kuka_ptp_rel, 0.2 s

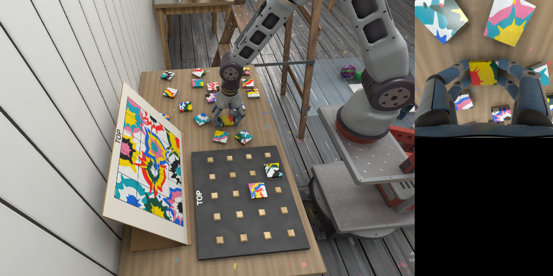R joints 13 33 118 0 28 -13, 762 -111 16, 1 0 -100, 100 -1 1, 48, tips 19 -32 147, 18 32 147, -18 32 146, -18 -32 147. Torso joints 386. Camera 896 555 746, -5 -62 -78, -100 9 -1

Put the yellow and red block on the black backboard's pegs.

PTP_REL {A1 0.00, A2 -1.03, A3 -0.07, A4 -0.01, A5 1.09, A6 0.01}
GRIP(31.4)
SET_thumb({thumb_x 0.0, thumb_y 0.6, thumb_z -0.3})
SET_index({index_x 0.0, index_y -1.1, index_z 0.0})
SET_middle({middle_x 0.0, middle_y -1.8, middle_z 0.0})
SET_ring({ring_x 0.0, ring_y 1.7, ring_z 0.0})
